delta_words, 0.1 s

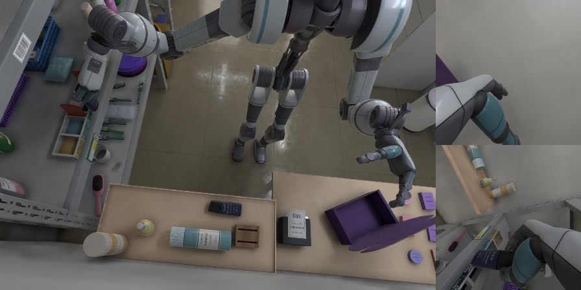R -424 770 498, -64 77 3, -4 0 -100, 37, tips 21 28 153, 29 87 155, 5 84 154. L 493 666 166, -81 -15 -57, -57 -4 82, 119, tips 21 13 152, 30 -130 154, 6 -130 154. Base. Camera 1045, 5 93 36, 100 -6 0

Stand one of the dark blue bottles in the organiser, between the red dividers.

R left 23 up 3 away 46 tipaway 1 cw 3 close 15t503532490i499478494m501491497 L right 0 tipaway 0 B500500500
